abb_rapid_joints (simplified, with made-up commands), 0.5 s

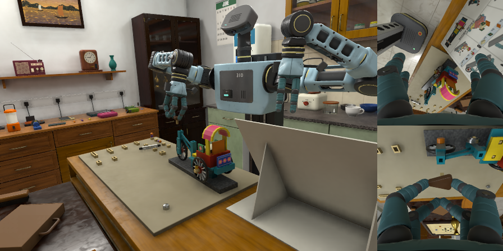R joints 112 23 -96 105 95 -88 -3, 450 -32 224, 26 -4 -97, 12 99 -1, 33, tips 19 -25 130, 19 24 131, -19 5 128, -19 -6 128. L joints 119 96 -83 127 -67 115 67, 303 363 282, 4 -8 -100, 87 49 -1, 112, tips 19 66 131, 19 -66 131, -19 -66 131, -19 66 131. Torso joints 684. Base. Camera 976 753 404, -59 -77 -23, -78 62 -6
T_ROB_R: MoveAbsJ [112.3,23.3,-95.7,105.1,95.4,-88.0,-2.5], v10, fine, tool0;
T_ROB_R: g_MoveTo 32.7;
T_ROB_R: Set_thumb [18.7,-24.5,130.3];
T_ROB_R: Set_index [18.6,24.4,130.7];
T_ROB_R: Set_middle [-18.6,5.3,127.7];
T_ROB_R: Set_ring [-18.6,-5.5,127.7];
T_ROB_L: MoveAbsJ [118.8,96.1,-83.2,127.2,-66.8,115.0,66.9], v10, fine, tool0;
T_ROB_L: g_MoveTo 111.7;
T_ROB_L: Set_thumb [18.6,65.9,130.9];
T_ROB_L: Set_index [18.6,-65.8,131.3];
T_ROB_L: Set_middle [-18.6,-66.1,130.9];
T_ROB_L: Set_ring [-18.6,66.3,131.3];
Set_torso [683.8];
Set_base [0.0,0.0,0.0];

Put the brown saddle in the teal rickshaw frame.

T_ROB_R: MoveAbsJ [108.1,6.0,-97.3,93.1,92.4,-84.9,2.6], v200, fine, tool0;
T_ROB_R: g_MoveTo 17.7;
T_ROB_R: Set_thumb [18.7,-8.8,125.7];
T_ROB_R: Set_index [18.6,-0.5,121.7];
T_ROB_R: Set_middle [-18.6,-9.5,119.8];
T_ROB_R: Set_ring [-18.6,9.1,119.8];
T_ROB_L: MoveAbsJ [118.8,96.0,-83.2,127.2,-66.6,115.0,67.1], v10, fine, tool0;
T_ROB_L: Set_thumb [18.6,66.0,130.8];
T_ROB_L: Set_index [18.6,-65.9,131.2];
T_ROB_L: Set_middle [-18.6,-66.2,130.7];
T_ROB_L: Set_ring [-18.6,66.4,131.3];
Set_base [0.0,-0.1,0.0];
